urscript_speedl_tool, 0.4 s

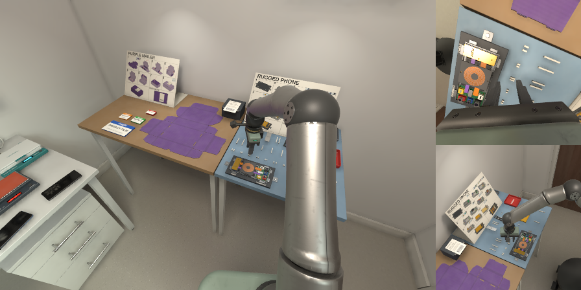R 152 630 611, 0 100 0, -4 0 100, 34. Base. Camera 691, 0 70 71, 100 0 0

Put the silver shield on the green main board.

speedl(in_tool([-0.094, 0.093, -0.003, 0.01, 0.01, 1.63]), a=5)
rq_move(176)
set_base([0.000, 0.000, 0.000])
